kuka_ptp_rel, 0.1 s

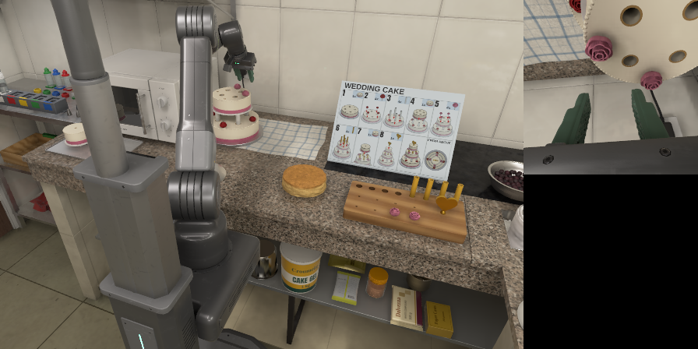R joints -21 47 52 -13 53 26, 787 171 244, 50 0 -86, 0 100 0, 42. Torso joints 484. Base. Camera -577 -417 743, 78 30 -54, 35 -94 -1

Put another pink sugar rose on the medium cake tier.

PTP_REL {A1 1.57, A2 -2.56, A3 5.04, A4 0.50, A5 -2.74, A6 -1.30}
